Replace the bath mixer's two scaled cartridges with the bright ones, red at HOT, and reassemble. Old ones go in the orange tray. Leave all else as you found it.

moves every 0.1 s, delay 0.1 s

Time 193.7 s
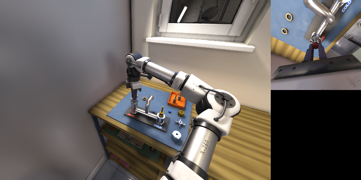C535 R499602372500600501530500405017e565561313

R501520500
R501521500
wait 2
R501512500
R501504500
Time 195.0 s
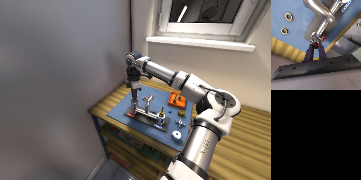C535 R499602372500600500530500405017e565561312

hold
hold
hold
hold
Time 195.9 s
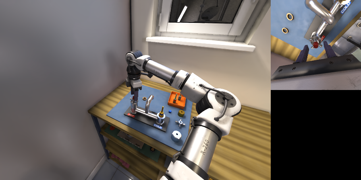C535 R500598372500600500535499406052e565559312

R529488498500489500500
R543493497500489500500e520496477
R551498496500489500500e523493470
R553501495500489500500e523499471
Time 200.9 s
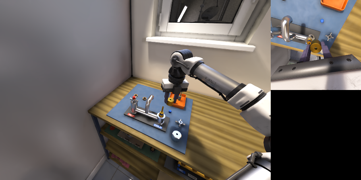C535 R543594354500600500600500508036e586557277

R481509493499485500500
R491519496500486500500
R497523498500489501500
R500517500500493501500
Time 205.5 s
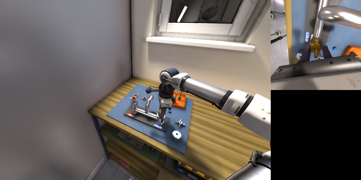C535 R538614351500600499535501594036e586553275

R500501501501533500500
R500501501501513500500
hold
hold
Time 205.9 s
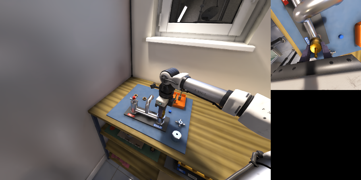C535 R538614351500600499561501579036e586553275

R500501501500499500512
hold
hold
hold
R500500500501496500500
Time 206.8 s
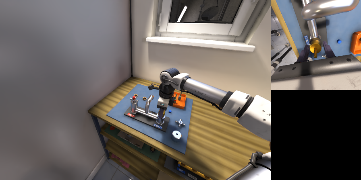C535 R538614351500600499514501599048e587558276

R500500500500445500500
R500500499500445499500
R500500499500445500500
R501500499500445500500
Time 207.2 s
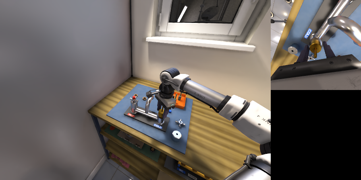C535 R538614351500600499439501579048e589565278

R501500500500445500500
R500500500500445500500
R500500500500445500500e500502501
R500500500500445500500
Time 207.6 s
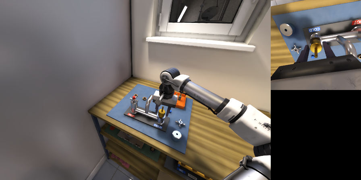C535 R538614351500600499402500521048e589569278

R500500500500445500500
R500500500500445500500e500499500
R500500500500445500500e499491498
R500500500500445500500
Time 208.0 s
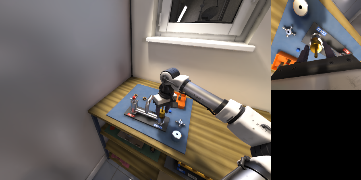C535 R538614351501600499423500436048e589568279

R500500500500445500500
R500500500500445500500e500498499
R500500500500445500500
R500500500500445500500
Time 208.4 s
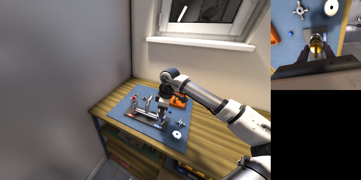C535 R538614351501600499483499402048e589569279

R500500500500445501500e500499499
R500500500500445500500e500491496
R500499499500445500500
R500500500500445500500e501506501
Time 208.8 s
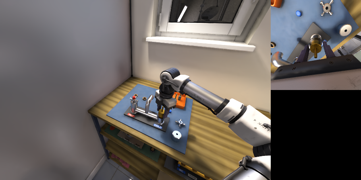C535 R538614351500600499559499419048e589569279

R500500500500445500500e500498499
R500500500500445500500
R500500500500445500500e500505502
R500501500500449500500
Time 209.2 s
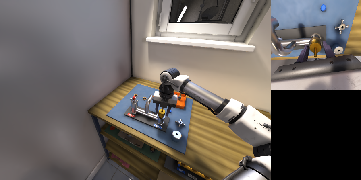C535 R538614351500600499600500496048e589570279

R501500500500467500500
hold
R500500500
hold
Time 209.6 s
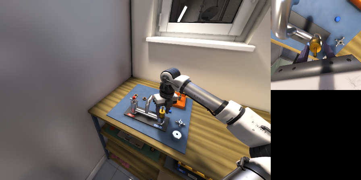C535 R538614351500600499597500525048e590572279

R499500500500500500460
R499500500500500500460
R499500500500500500460
hold
R500500500500500500460
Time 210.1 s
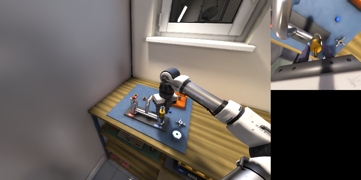C535 R538614351500600499597500525036e590572279

R500500500500500500490
R500500500500504500490
R500500500500522500490
R500500500500542500500
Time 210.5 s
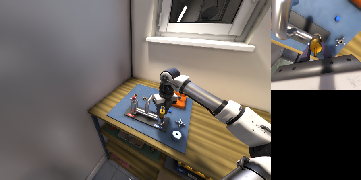C535 R538614351500600499600500504036e589571279

R500500500500553500500
R500500500500555500500
R500500500500555500500
R500500500500555500500
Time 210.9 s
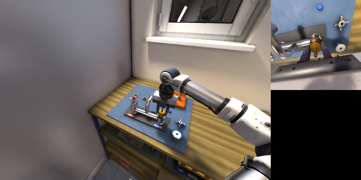C535 R538614351500600499579500439036e589565278

R500500500500555500500
R500500500500555500500
R501500500500555500500
R501500500500555500500
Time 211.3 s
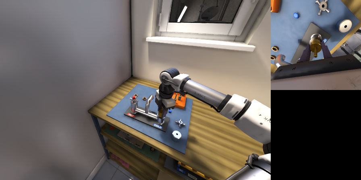C535 R538614351500600500501500400036e588559276

R501500500500555500500
R500500499500555500500e499497499
R500500499500555500500
R500500499500555500500e502505501
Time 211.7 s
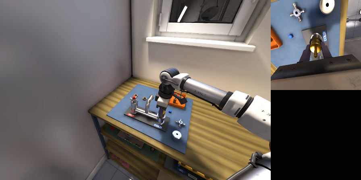C535 R538614351501600500429500430036e586555275

R500500499500555500500
R500500499500555500500e500498499
R500500499500555500500e501503499
R500500499500555500500
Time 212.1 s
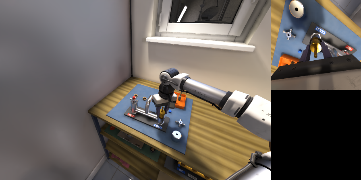C535 R538614351501600499400501502036e586555276

R500500499500555500500e502505500
R500500499500555500500
R500500499500555500500e500498498
R499500499500555500500e501503500
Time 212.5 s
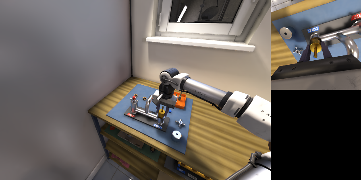C535 R538614351501600499425501566036e586555276

R499500499500555500500
R499500499500555500500e502504500
R499500499500555500500e502503499
R499500499500555500500
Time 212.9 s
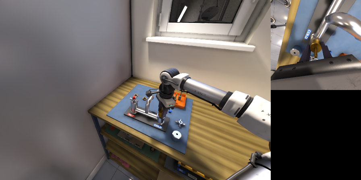C535 R538614351500600499496501600036e587556275

R499500499500555500500
R499500500500551500500
R499500500500533500500e497491498
hold
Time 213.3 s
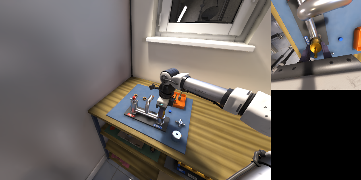C535 R538614351500600499561501579036e584550274

hold
hold
R499500500500500500512
hold
hold
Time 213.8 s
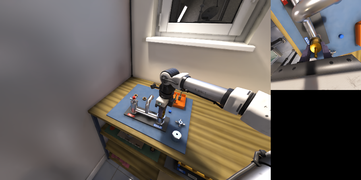C535 R538614351500600499562501579044e585550274

hold
hold
hold
R500500500500487500500
R500500500500466500500
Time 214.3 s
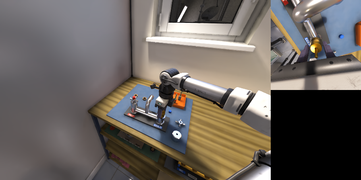C535 R538614351500600499556501583048e585550275

R500500500500452500500
R500500500500447500500
R500500500501445500500
R500500500500445500500e506520503
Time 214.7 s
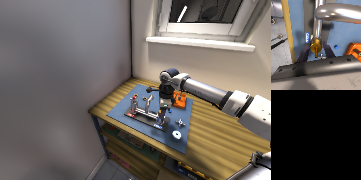C535 R538614351500600499485501599048e587557276

R501500500500446500500
R500501500500446500500
R500500500500445500500
R500500500500445500500
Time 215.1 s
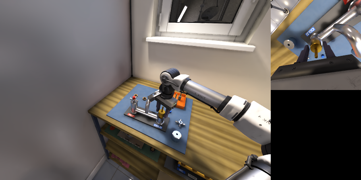C535 R538614351500600499419501558048e589564277

R500500500500446500500
R500500500500446500500
R500500500500445500500e501508502
R500500500500445500500e500498499
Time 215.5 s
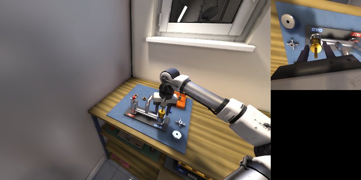C535 R538614351500600499401500483048e589569279

R500500500500445500500
R500500500500446500500
R500501500500446500500e500500500
R500500500500445500500e500495498
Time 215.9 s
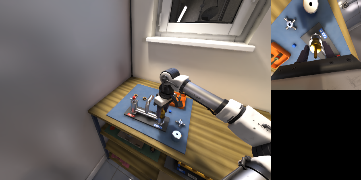C535 R538614351500600499435499424048e589570279

R500499500500445500500
R500500500500446500500e501502499
R500501500500446500500e500496498
R500500500500445500500
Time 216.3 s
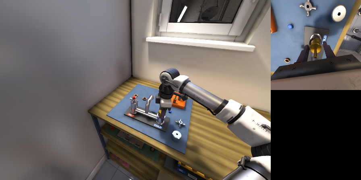C535 R538614351501600499519499402048e589569278

R500500500500445500500e501506501
R500500501500445500500e500496498
R500500500500446500500
R500499500500446500500
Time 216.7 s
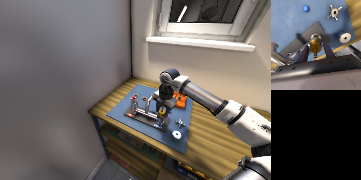C535 R538614351501600500578499437048e589569278

R500500500500445500500e500502501
R501500500500445500500e499491498
R501500499500457500500
R500500500500479500500
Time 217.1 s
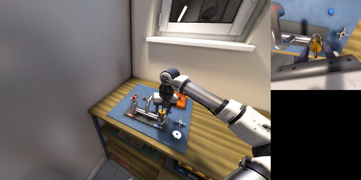C535 R538614351500600500599500510048e589569278

hold
hold
R500500500500500500500
hold
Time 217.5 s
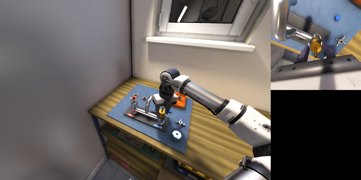C535 R538614351500600499598500521048e589569278

hold
R500500500500500500460
R500500500500500500460
R500500500500500500460
R500500500500500500461
hold
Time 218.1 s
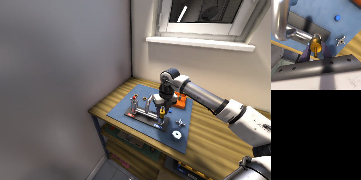C535 R538614351500600499598500521035e589569278

hold
R500500500500512500500
R500500500500533500500
R500500500500549500500
R500500500500554500500
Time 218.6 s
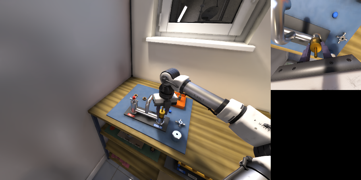C535 R538614351500600499598500480035e589566278

R500500500500554500500
R501500500500554500500
R501500500500555500500
R501500500500555500500e495480496
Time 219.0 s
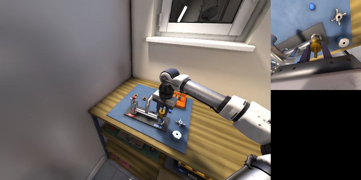C535 R538614351500600499563499422035e588560276

R501500500500555500500
R501500500500555500500e498494499
R501500500500555500500e500500500
R501500500500554500500e501501499
